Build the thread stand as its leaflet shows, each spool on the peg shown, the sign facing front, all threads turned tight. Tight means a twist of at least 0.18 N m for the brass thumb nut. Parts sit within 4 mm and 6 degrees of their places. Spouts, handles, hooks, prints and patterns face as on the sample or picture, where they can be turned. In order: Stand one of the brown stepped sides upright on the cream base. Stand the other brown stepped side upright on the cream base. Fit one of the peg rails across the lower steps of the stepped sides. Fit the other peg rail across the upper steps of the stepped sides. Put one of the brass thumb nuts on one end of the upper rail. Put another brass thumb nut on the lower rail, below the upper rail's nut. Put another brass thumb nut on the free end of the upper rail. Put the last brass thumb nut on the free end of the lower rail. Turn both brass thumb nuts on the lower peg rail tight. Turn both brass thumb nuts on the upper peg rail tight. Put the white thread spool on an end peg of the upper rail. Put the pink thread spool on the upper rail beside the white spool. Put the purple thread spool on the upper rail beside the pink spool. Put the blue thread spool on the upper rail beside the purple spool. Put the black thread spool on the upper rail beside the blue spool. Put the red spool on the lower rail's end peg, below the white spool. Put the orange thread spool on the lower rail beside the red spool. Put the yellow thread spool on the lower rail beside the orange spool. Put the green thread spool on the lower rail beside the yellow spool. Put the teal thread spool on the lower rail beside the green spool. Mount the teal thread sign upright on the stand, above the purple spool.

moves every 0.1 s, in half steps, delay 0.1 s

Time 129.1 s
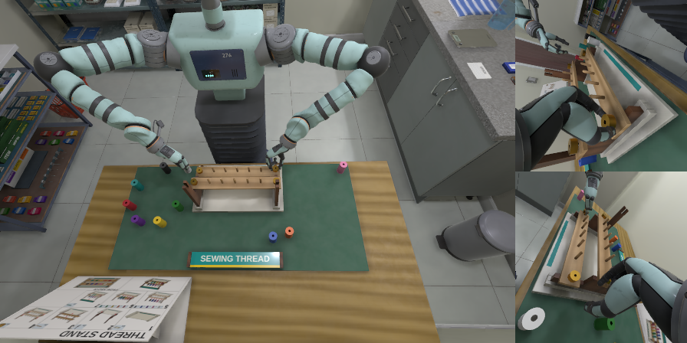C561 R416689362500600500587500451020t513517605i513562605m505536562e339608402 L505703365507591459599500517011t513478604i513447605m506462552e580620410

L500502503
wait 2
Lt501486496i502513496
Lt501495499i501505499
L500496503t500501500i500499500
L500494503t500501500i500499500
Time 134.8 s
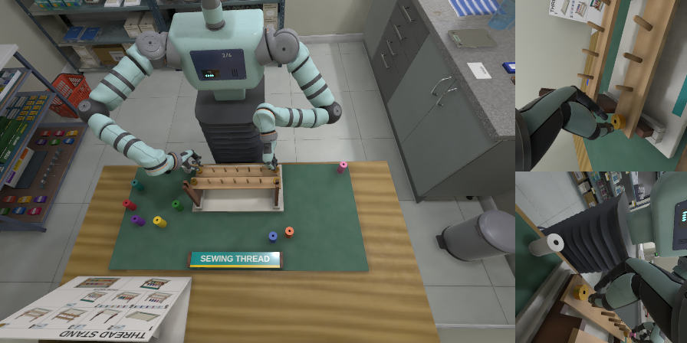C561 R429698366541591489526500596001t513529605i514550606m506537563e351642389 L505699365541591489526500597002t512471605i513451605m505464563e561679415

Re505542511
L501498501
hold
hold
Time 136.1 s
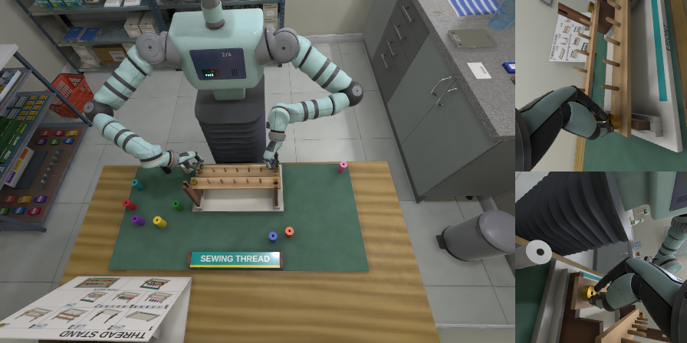C561 R428702366531591473571496570001t510529605i513549605m506537563e343653402 L505701366527590466571505570002t512471605i513450605m505464563e580657421

R507504504499582496500t504500499i500501500 L511508500501582501500
R507502504500558497500e492526524 L510508496501558501500
R506502503501548499500t505501499e504550527 L507508496503548500500e491432464
R503502503500546500500t506502500i499503501 L507508496501544499500i500501501
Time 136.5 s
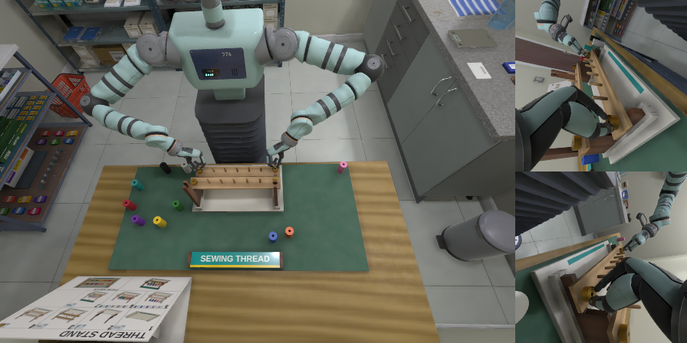C561 R429702366510590459599496515003t510527604i513548605m506537563e337655410 L505701366501590457599505513002t513471605i513450605m505464563e586634421

R504502504500548500500t504506499i500498500m500500499 L509508495500546497500
R506502503500560500500t504513496i502490496m500500497 L509508495500558497500t500499500e495530489
R508502500500570500500t504519493i503483492e551586518 L507508496500570500500
R510502499500578500500t504517494i503485493m500500497 L507508496501578501500
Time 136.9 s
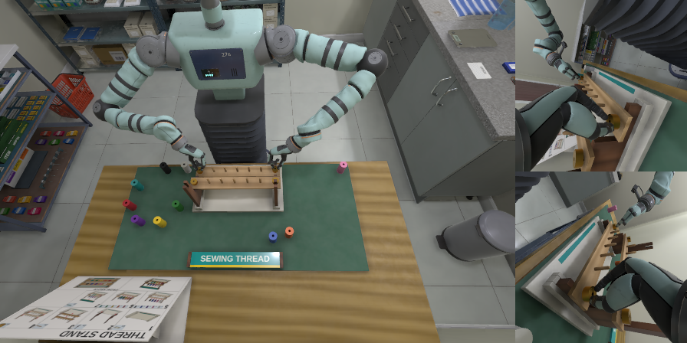C561 R429702366494591458597495476002t510528604i513549605m506537562e341667414 L506701366486591460597504475002t513471605i513450606m505464563e584629417

R509502497500590500500t504516495i502486495m500500497 L506508494500590500500
R506500497499594501500t504515495i502487495 L503506494500594500500i500500499
R503496497499580501500t505514495i502488495m500500497 L500504494500580497500
R501492499500550500500t504512496i502489496 L497498497500552497500
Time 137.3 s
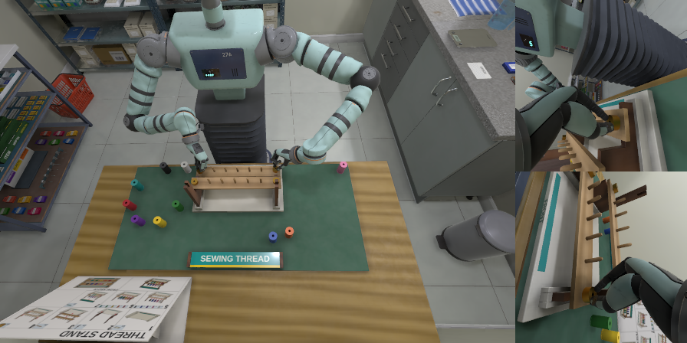C561 R429702365470590470563495422002t509528604i513549605m506537558e362688417 L507701366463590478561506421000t513471605i513452606m505464563e578637407

R500488503500504500500t503510497i501492497m500500497 L496492501499504499500i500499500e496492493
R498484507499460501500t503509498i501493498 L494488506499458499500e525484532
R496488510499424501500t502508498i501494498m500500498 L496490510499424499500e540478556
R493496510500406500500t500495501i499506502m500500507 L496494510500408500500e540470562
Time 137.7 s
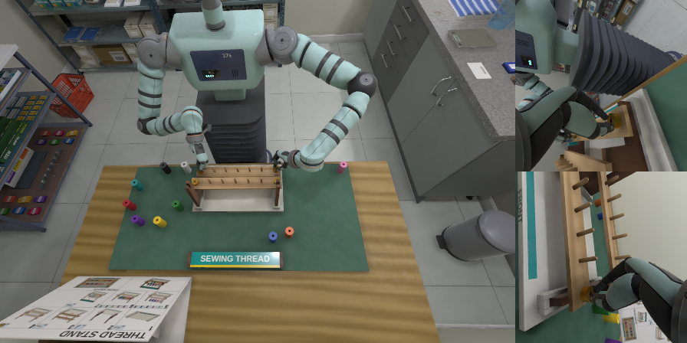C561 R430700365467590472558495418000t512534603i514543603m506537555e366690417 L507700365463591480556505418001t513471605i513450605m505464563e577637406

R491498505501408499500 L493496507500408500500e530466552
R491496503501414499500 L494498503499414499500e519466537
R492496500501424499500t500498501 L496498501499424501500
R494496500501438499500 L493496504500440503500e507486513
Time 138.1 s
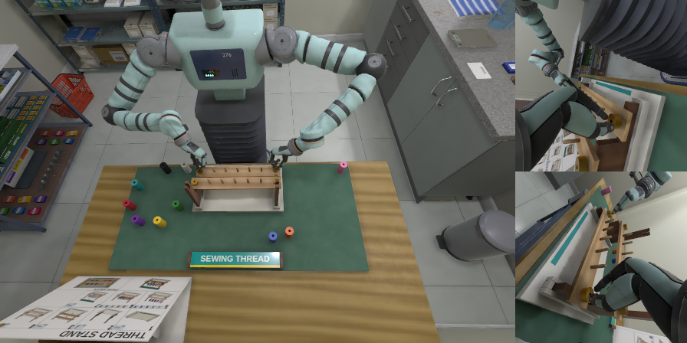C561 R429700366491590458596497473001t512530604i513549605m506537561e342669414 L507700365485591461596503472001t513471605i513450605m505464563e584629417

R497498500501448499500 L491496505500450503500e509522519
R497498500501450499500 L494496503499450501500e509554527
R494496500501444499500 L494496500499444499500e505586531
R493498498501424501500e512478469 L494500500500422497500e488624525
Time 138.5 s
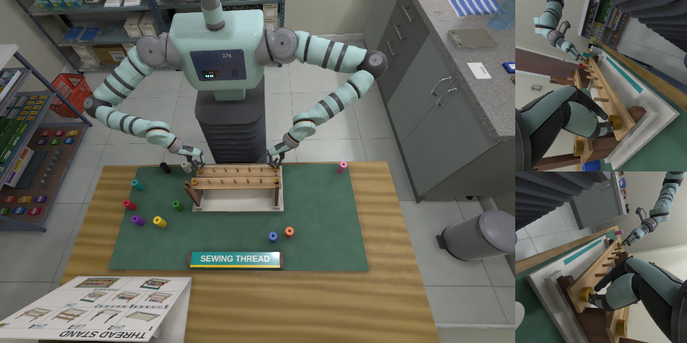C561 R429700366510591459599496516002t512529604i513549605m506537562e337656410 L506700366501591458599505513001t513471605i513450605m505464563e586633421

R494498497500402500500 L497500497499398499500
R497496497501394499500 L497496491497390500500
R497498494501398499500 L496496493497396500500
R499504496501416499500 L496502496497416497500
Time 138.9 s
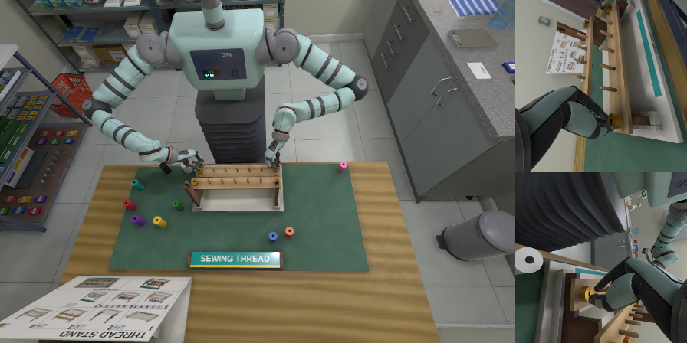C561 R428700366533591474567496574001t512529604i513549605m506537562e343653401 L506700365528591469567504574001t513471605i513450605m505464563e579660422

R500508500501444501500 L496508498497444497500
R500508506500492503500 L497508506500492497500
R501506507499538501500 L500510508500538497500t502500500
R503506509499574501500 L504508507499574499500
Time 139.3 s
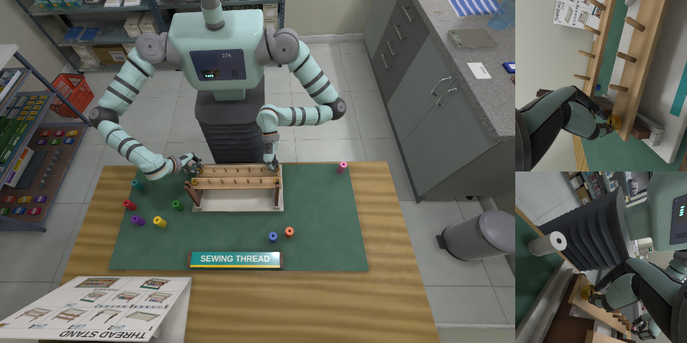C561 R428701365541590490534495594001t512529604i513549605m506537562e351653394 L505701365537591482534505594001t510471605i513450605m505464563e566676419

R501506507500596503500i500502501 L506506506501598499500t502501500
R503508506500606503500 L506506506504610499500i500501500
R503508506500604500500t501501500i500503501 L506506506503608500500t503502500i500502500
R504506504500582497500 L507504502501584501500
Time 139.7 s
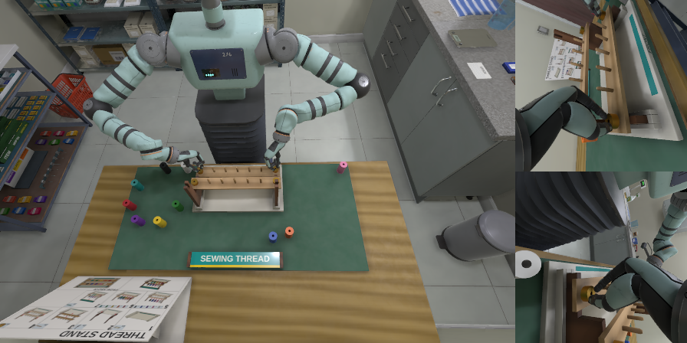C561 R429701365524591466585497552001t512528605i513548605m506537562e340654406 L505702366519590462585504552001t511470604i513448606m505464563e583650423

R504506504500560497500i500504502e497536528 L507504499501562501500t505502501
R503506503499552499500i499504502e509560533 L506504500501554501500i501503500
R503506503499552499500 L507504499501550499500
R504508502500560500500 L509506495501558499500t505500500i500501499e495510486
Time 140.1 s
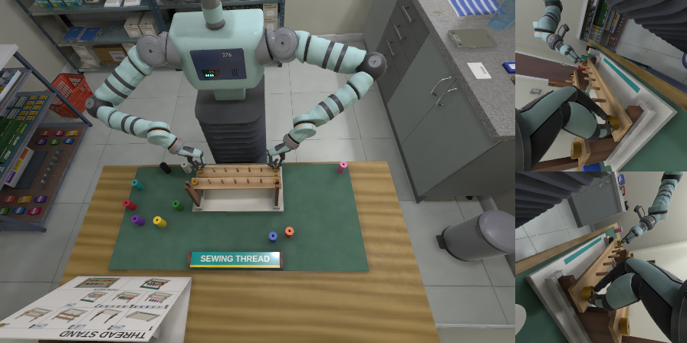C561 R429701366505590458600496503001t512529605i513548606m506537562e338660412 L506702366496590458600505500003t511472604i513451606m505464563e585631419

R506508500500570500500i500504500 L507506496503570500500e493550490
R507508499500578500500 L506504497503578503500
R507506496500588500500 L506504494500588503500
R506506494501596499500i500502500e625610521 L503504492500596503500t502499500
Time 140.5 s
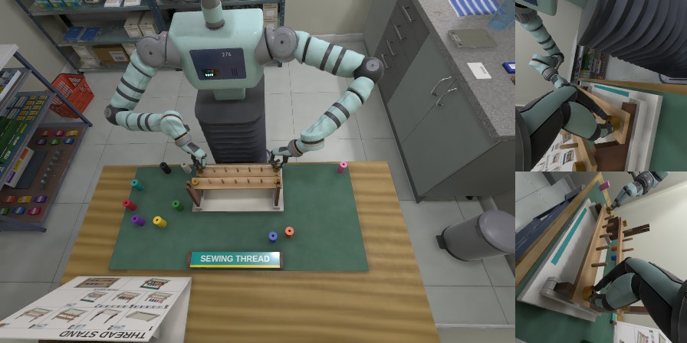C561 R429701366484590460589495454002t512530605i513551606m506537562e347676416 L507702366477591465588504452003t513472604i513450605m505464563e583636416

R503502494500586497500 L500500492500586500500t501493498i501507498m500500498
R502498496500566500500 L497496494500564500500t501486495i502513495m500500497
R499492499499520501500 L494492497500520500500t502480492i504519492
R496488504500472500500t502500499 L494486500500472500500t501481493i503518492m500500497
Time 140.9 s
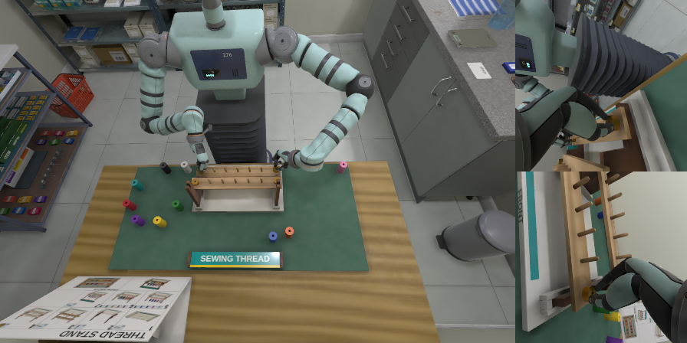C561 R430701365464590477547496412002t512529605i513550605m506537562e373696421 L507701366460590485545505411002t514471604i513451605m506463561e575641404

R493488507499434499500t501501499i500499500 L493486507500434500500t501484494i503516493m500500497e536476549
R491494508499410499500i500498500 L493492510500410500500e544470566
R491496508501406499500t499500500 L494496508500404500500t499507502i496493502m500500504e537468562
R494496506501412499500 L496498504500410500500i498493503e526462544
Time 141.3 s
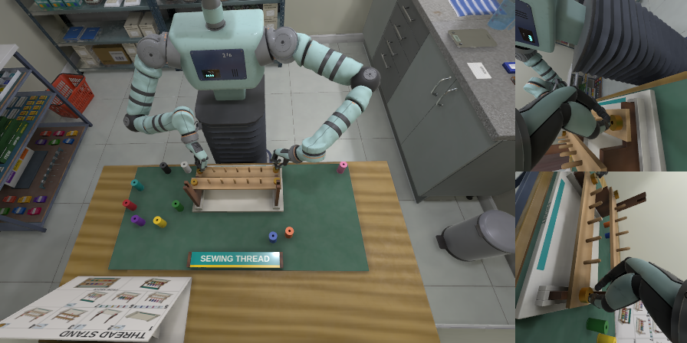C561 R429700365477590463580496440002t514529604i513551605m506537562e354683417 L506700365471591470578505437000t512464602i516458603m506463558e581637413

R494494500501420499500i500499500 L497498500500418500500m500500502
R494494500502432496500 L496496501499432501500i499497501m500500501
R494496500502442496500 L493494504499444501500e507514519
R494496500501444499500 L491496503499446501500e509560530
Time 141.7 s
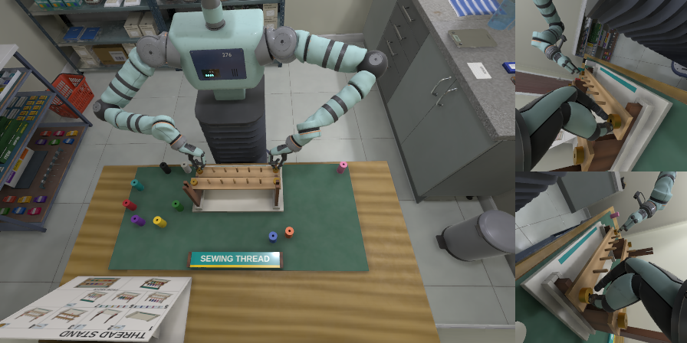C561 R429700366501590457600497496002t513529604i513550605m506537562e339663414 L507700366494591459600504494001t512470604i513451606m506463561e585629419

R496496501501438499500 L494498503500436500500e502596534
R496498498501416501500 L496500498499412499500
R494498497500398500500 L497498494499394499500
R496496496503394497500 L497494491497390500500e427646476
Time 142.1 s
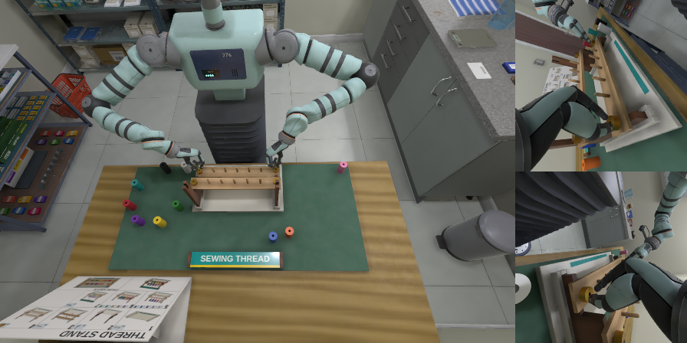C561 R428700366521591464589497546002t513529604i513550605m506537562e339654407 L505701366515591462590504544001t512471604i513450605m506464562e584648424

R499498496503402497500 L496496493496400498500
R500504497500422500500 L497504497497420497500
R500508500499454501500 L496508501499454496500
R500508506499500501500 L497508506499502496500
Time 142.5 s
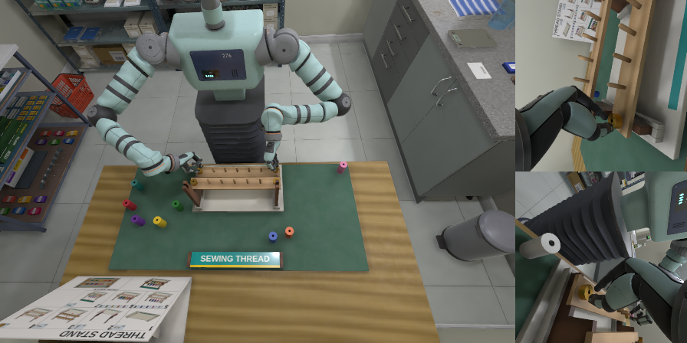C561 R428701365541590488538495592002t513529604i513550605m506537562e350654395 L506701365536591480537505593001t512471604i513450605m506464562e567676420

R501504510500544500500 L501508507500546497500
R504502510501578501500 L505510509501580499500
R504504507500600503500 L508510509504600499500
R506504506499608501500t503501500i500502500 L510510507504610499500
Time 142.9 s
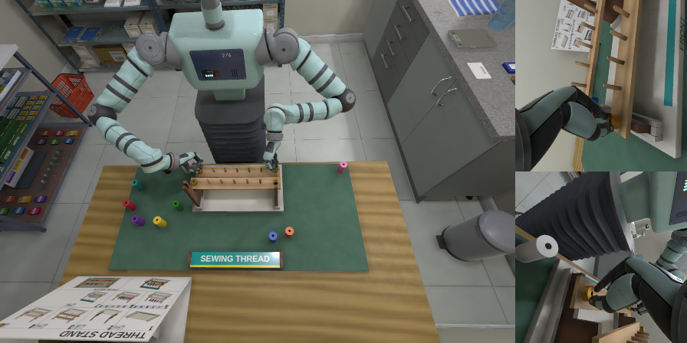C561 R428702365536591478560496580002t510528604i513548605m506537562e345656400 L505701365530590470560506580002t512471604i513449605m506464562e576666422

R506504506499600499500t504502501 L511510503503604500500
R506502506500578497500e485520536 L511506497500580500500i500502500
R506502503500560497500t505502500i500503501e501548535 L509502495500560500500
R504502502500556497500 L507504493501554499500t501500501i500503500
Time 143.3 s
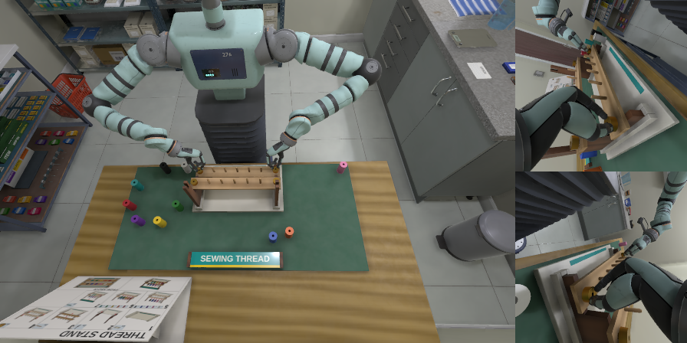C561 R429702366512591459598497521002t510528605i513549605m506537562e337657410 L506702367503590458598505518002t512471604i513449606m506464562e586639423

R504504502499558499500t505502499i499503501e522568529 L510504493501556499500
R507504502499568499500t506502500 L509504492500566500500i500502499e493526487
R507502499500576500500 L506504492500576500500t501499500e489558486
R509502497499584499500t507501500i500501501 L506504492500584503500e478552466
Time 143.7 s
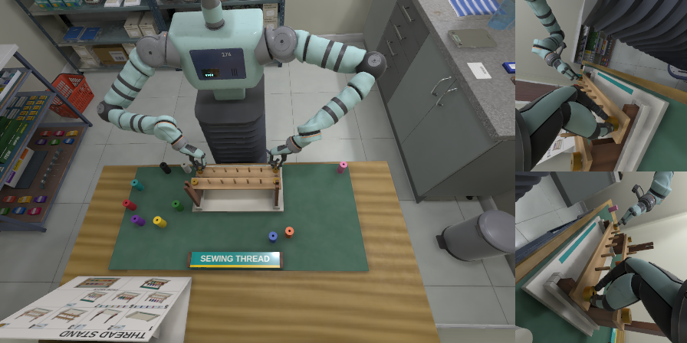C561 R429702366493590458597496476001t510530604i513551605m506537562e343671416 L506702366486591460596504474002t513472605i513450606m506464562e585633418

R507502496499596499500t507500500 L504504490501594501500e463536438
R504498496499594499500i500501501 L500500492501594501500e455526430
R504490496499578499500 L499492493501578501500
R501488499499554499500t507501500i500501500 L496488496500554500500
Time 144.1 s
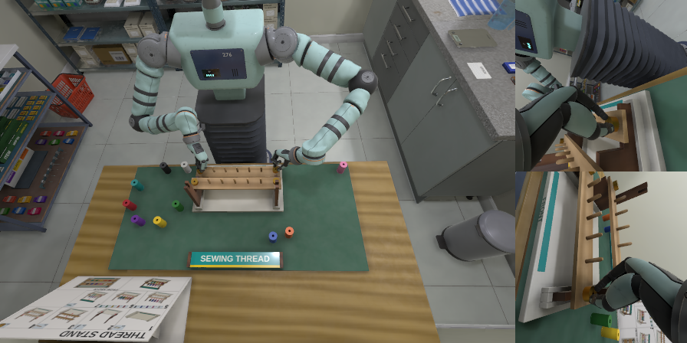C561 R429702365468590471562496421002t512529604i513550606m506537562e365691419 L507702366463591479559505420002t513472605i513451605m506464562e578641408

R500490503499526499500i500499499 L496490498500526500500t500498500i500499500
Rt502502499
Lt499500500
Rt496500500
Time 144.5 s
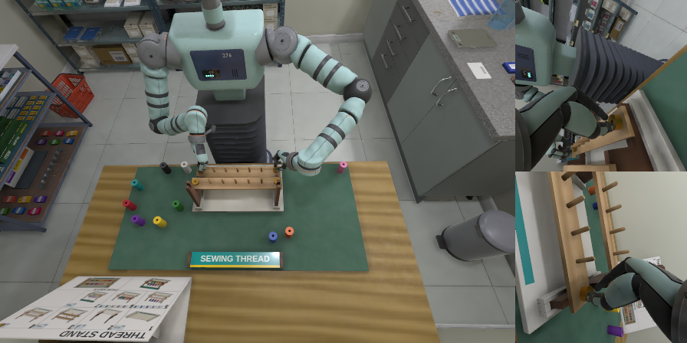C561 R430700365463591479541496409002t518529605i513550605m506537562e378698423 L507701365459591489538506408000t514470605i513451605m506464562e574642402

Rt495499500
L499498501
R497498500
L497498503
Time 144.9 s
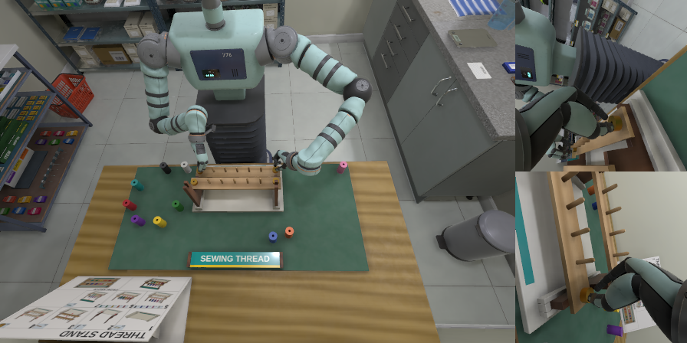C561 R430700365463590479541495409002t514529604i513550605m506537562e378698423 L507700365459591489538506408001t513471605i513451605m506464562e574642402

hold
hold
hold
Le499514501
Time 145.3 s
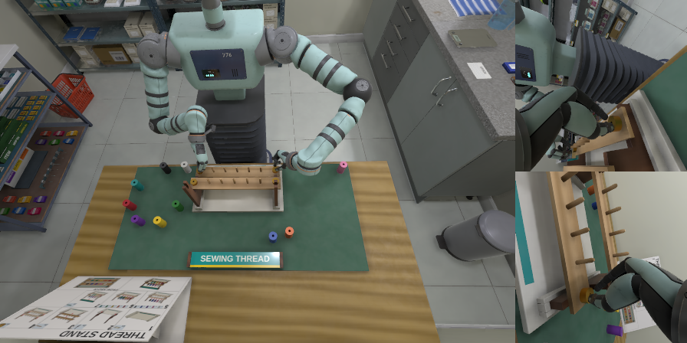C561 R430700365463590479541495409002t513529604i513550605m506537562e378698423 L507701365459591489538506408001t513471605i513451605m506464562e574642402

Le498536510
Le495548513
Le493552515
Le490548512
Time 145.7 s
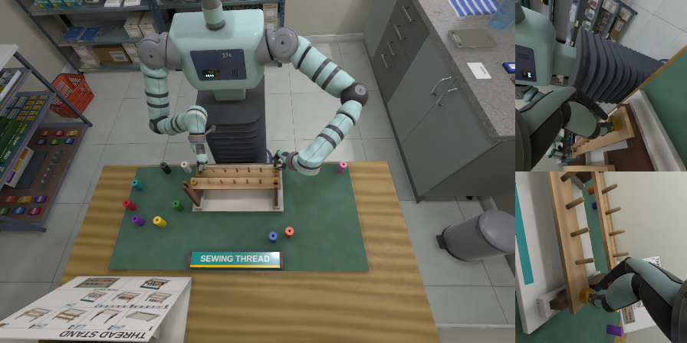C561 R430700365463590479541495409002t513529604i513550605m506537562e378698423 L507701365459591489538506408001t513471605i513451605m506464562e573648404

hold
hold
R494496503500478500500 L494496500499478499500
R491496503500454500500 L492496500499452499500
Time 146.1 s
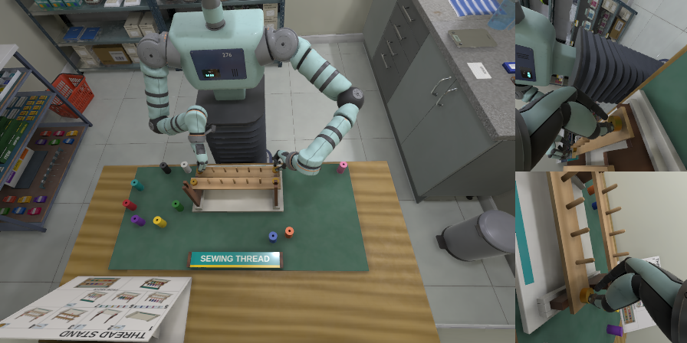C561 R430700365464590478543495410002t513529604i513550605m506537562e378697423 L506701365460591487540505409001t513471605i513451605m506464562e572654406

R490498504500428500500 L491496503500426500500
R490498507500406500500 L494496506500406500500
R491498508501394499500 L496496507499396499500
R491498508503392500500 L494498506499392499500e532486566
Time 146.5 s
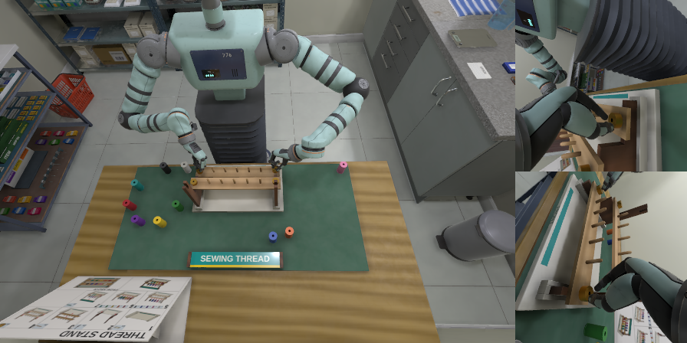C561 R429700365481590461586496450002t513529604i513550605m506537562e353683418 L506701364476591467586504448001t513471605i513451605m506464562e580654418

R491496503501396499500e433390476 L491498505499396501500e519500551
R490496496503402497500e464410468 L489498505497404503500e495550547
R490496493503400497500e494440459 L489498503499402501500e467602537
R492496494503396497500e521472450 L493496498499392501500e436626520
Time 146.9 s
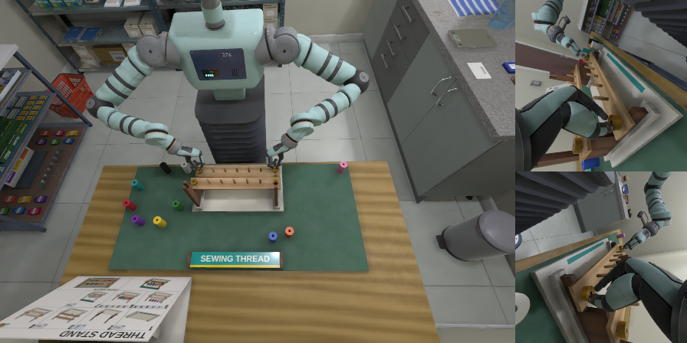C561 R428701365513591460597497525002t513529604i513550605m506537562e338659412 L505701365506591459597504522001t513471605i513451605m506464562e583657430

R496494496503394497500e542492440 L494494494497388500500
R497492497501394499500 L496494493496390498500
R497498497501408499500 L496500496497408497500
R500506497501430499500 L496506498499430499500
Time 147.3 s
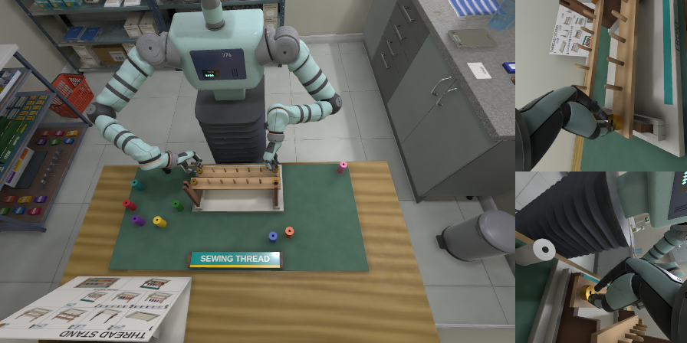C561 R427700365538591482551496586002t513529604i513550605m506537562e345656400 L505701364533591475551505586001t512471605i513451605m506464562e565684431

R501508501500472500500 L497508503499472499500
R501506504499520501500 L498508507500520497500t503500500
R501508507500562503500 L501508507501560499500t506500500
R504508507501592501500 L504508504500588500500t507501500
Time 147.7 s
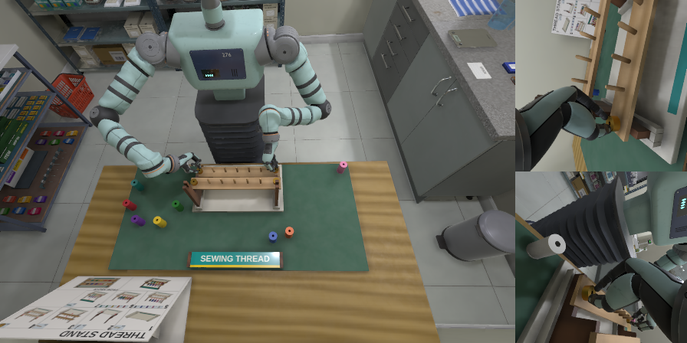C561 R428701365540591485545496589002t513529604i513549605m506537562e350656396 L504702365536591477545505589001t508470604i513451605m506464562e556691431

R504510504499606501500i500501501 L506508503500604500500t508501501
R503510503499610501500 L508510503503612500500t509501501
R506510503500606500500i500501501 L508508500503608500500t510500501e565362482
R507510502500598497500e499552542 L510508493503596503500t512500501i500500501e532396470
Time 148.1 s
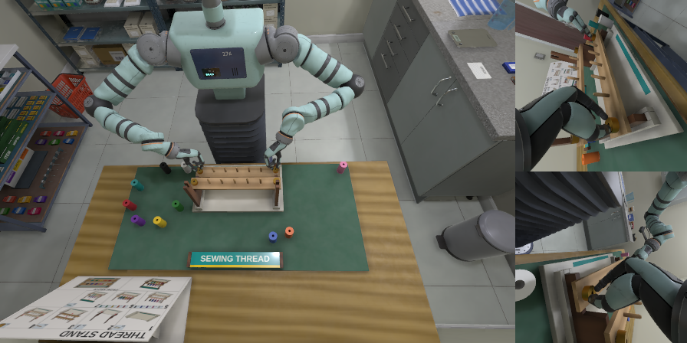C561 R428701366515591461595497530002t513529604i513550605m506537562e338657409 L505702366511590459595503531001t508471604i513450605m506464562e581662430

R507510499500596497500 L510508488503592503500t512500501e508444465
R504510496500602500500 L509510486501598501500t512500500
R504510493499608499500 L504510490501604504500
R504508490499608499500e621624523 L502510490503606506500t510501500i500500499
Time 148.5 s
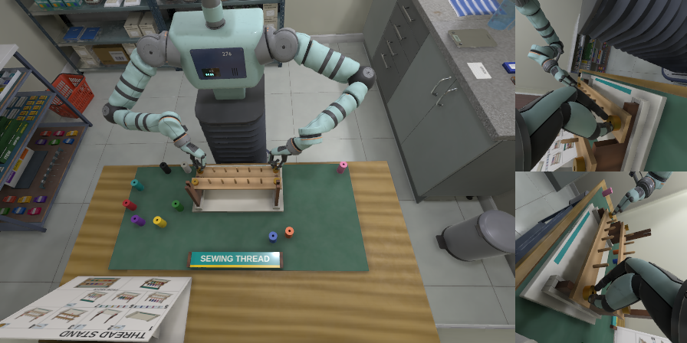C561 R429701366485590460590496457002t513529604i513550606m506537562e344672416 L506701366481591462592503461000t512470604i513450606m506464562e584648423

R503506489500602500500 L500508489503600503500t509501501
R500504492500584500500 L499506490503582500500t508502501
R500498497500554500500 L497502494503554500500
R499494501500504500500 L494496500503506500500t506504502
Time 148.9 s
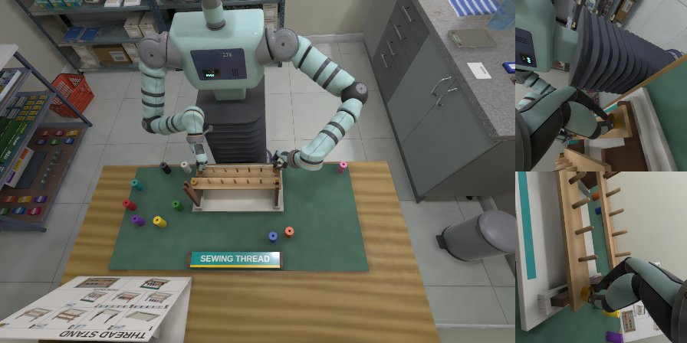C561 R429701365464590477543495410001t513528604i513547605m506537562e372695421 L506701364461590483548504413000t516468603i513451605m506464562e575651408

R496490504500458500500t500501500i500504500 L494494506500460500500t504505502
R493490507500424500500i500502500 L494496508500426500500t502505502
R493494510501402499500 L494498508500404500500t500505501
R491498508503392500500i500499500 L494500508501394499500t499503501
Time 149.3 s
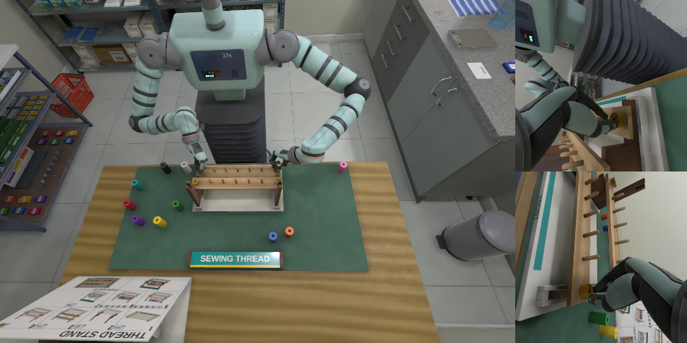C561 R429700365474590465574496433002t513529604i513550605m506537562e361689418 L506700364470591470577504436002t518471605i513450605m506464562e579651414

R491496505501390499500 L494500506500394500500t498502500
R493494501502400496500 L493500504499404501500t498501500
R493496498503410497500e467414474 L489498505500416503500t498500499e498554538
R492496494501408499500 L490498504499412501500t497498499e474616542
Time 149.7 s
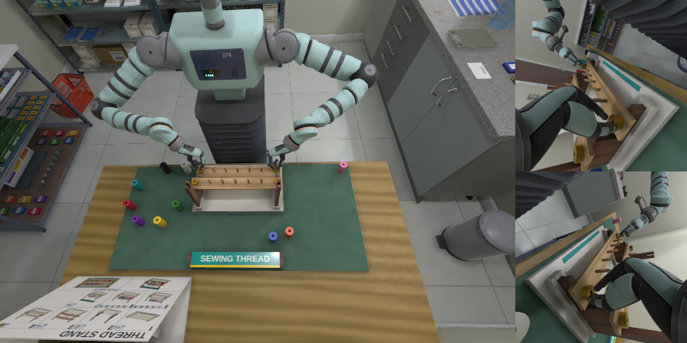C561 R428701366504591458600497505001t513529604i514549605m506537562e339663414 L505701365499591459600504506004t516474605i513450605m506464562e585646425

R493496496503398497500 L496498498497396500500e446640527
R494494497503392497500 L496496496497390500500t498497499
R496492496502392496500 L494494494499392499500
R499500496503404497500 L494498494497406497500e376618483
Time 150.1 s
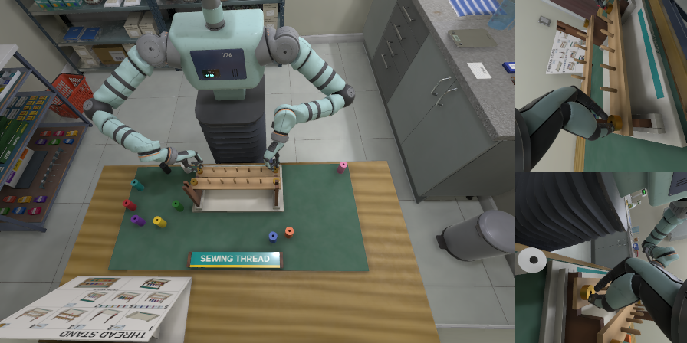C561 R427700365533591474568496573001t513529604i514549605m506537562e341655404 L505701365527591469567505574002t513472604i513450605m506464562e575673430

R500506497501426499500 L496506498497426497500e383594496
R501508501500466500500 L498510504500468497500
R501506504499516501500 L500508506500516497500
R504508507500560503500 L503508506500558497500t504501501
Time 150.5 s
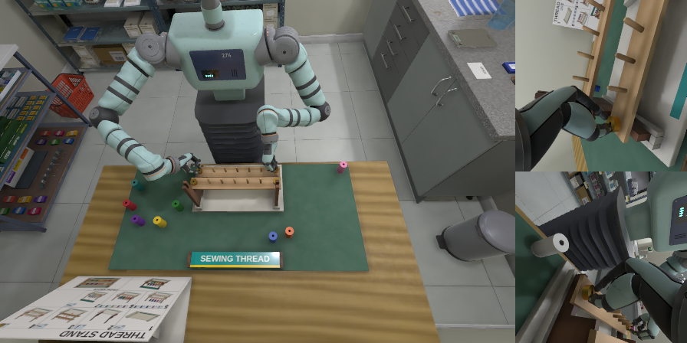C561 R427701365542590490534495594001t513529604i513549605m506537562e351654394 L504701364537591481534505594000t509470603i513450605m506464562e555691428

R504508507500588503500 L506508506501588499500t505502501
R504510504500604503500i500503501 L507510504503604500500t506502501
R503510503499612501500e453506564 L508510503501610501500t507502502
R506510503499604499500e472520552 L510508499501604501500t509502502
